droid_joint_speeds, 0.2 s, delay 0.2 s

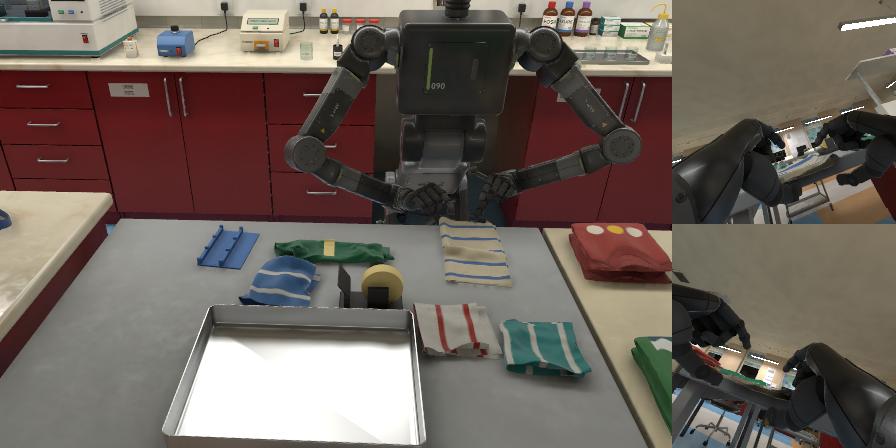R joints 38 34 -117 105 -95 -89 131, 306 -22 809, 81 53 -26, 31 0 95, 39, tips 15 10 124, 15 84 126, 6 43 74, -10 40 66, -21 39 59. L joints 33 45 -114 116 -97 -85 131, 278 64 824, 78 -53 -34, -40 0 -91, 38, tips 15 -10 124, 15 -83 125, 6 -44 74, -10 -40 66, -21 -39 60. Torso joints 276. Base. Camera 1567 -259 1520, -86 -3 -51, -3 100 0

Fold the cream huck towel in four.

[0.05, 0.00, 0.05, -0.04, 0.05, 0.06, 0.06, 0.60, 0.000, 0.000, 0.000, 0.000, 0.000, 0.000, 0.000, 0.000, 0.000, 0.000, 0.000, 0.000, 0.000, 0.000, 0.000, 0.10, -0.06, 0.10, -0.22, 0.03, 0.06, 0.20, 0.62, -0.003, 0.008, 0.000, -0.002, -0.009, 0.000, 0.000, 0.005, -0.001, 0.000, -0.005, 0.001, 0.000, 0.000, 0.000, 0.000, 0.000, 0.000, 0.00]
